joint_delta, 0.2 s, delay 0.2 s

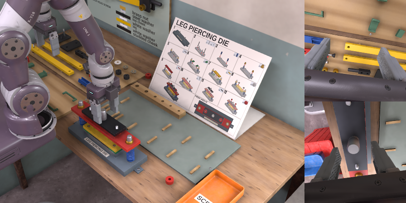R joints 13 -5 30 132 1 23 73, 278 -237 140, 0 0 -100, 100 6 0, 61. L joints 5 -2 40 105 0 37 -5, 370 218 157, 1 0 -100, 0 100 0, 94. Torso joints 698. Base. Camera -305 -1026 934, 56 56 -61, 70 -71 0

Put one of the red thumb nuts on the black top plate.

R661555483429489532190500 B500500500
